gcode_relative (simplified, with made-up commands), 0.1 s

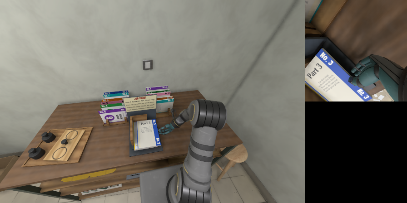R 402 24 58, 3 96 -29, -2 -29 -96, 12, tips 13 27 104, 18 52 105, 3 52 105. Base. Camera 22 144 695, 73 -13 -67, -17 -99 0

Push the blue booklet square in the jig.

G91 G1 X-0.8 Y4.1 Z0.9 A0.0 B0.0 C0.0 S12.1
